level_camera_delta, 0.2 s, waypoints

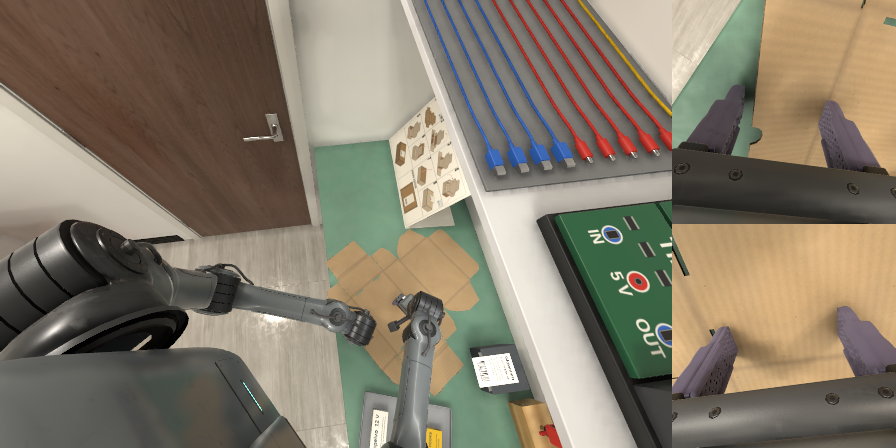R 239 955 78, 0 100 0, -65 0 76, 94. L 73 948 38, 6 100 5, 77 -8 63, 70. Base. Camera 970, 0 92 39, 100 0 0

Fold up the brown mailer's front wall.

R497509493499499501501 L498505498500500500500 B500500500
